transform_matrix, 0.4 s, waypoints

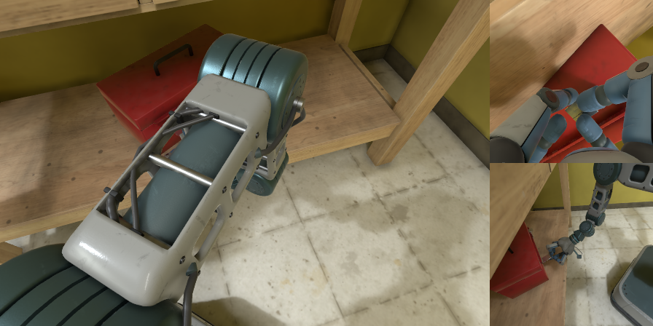R 605 336 312, 34 79 -50, 20 46 87, 2, tips 0 0 158, 21 0 124, 0 21 125, -21 0 124. Camera 281 -37 893, 47 28 -84, 47 -88 -3
matrix: -0.918 0.197 0.345 0.605 0.397 0.461 0.794 0.336 -0.002 0.865 -0.501 0.312; gripper: 0.002; thumb: 0.000 0.000 0.158; index: 0.021 0.000 0.124; middle: 0.000 0.021 0.125; ring: -0.021 0.000 0.124

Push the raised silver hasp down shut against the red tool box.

matrix: -0.919 0.196 0.343 0.607 0.395 0.460 0.795 0.345 -0.002 0.866 -0.501 0.342; thumb: 0.000 0.000 0.157; index: 0.021 0.000 0.125; middle: 0.000 0.022 0.125; ring: -0.021 0.000 0.125
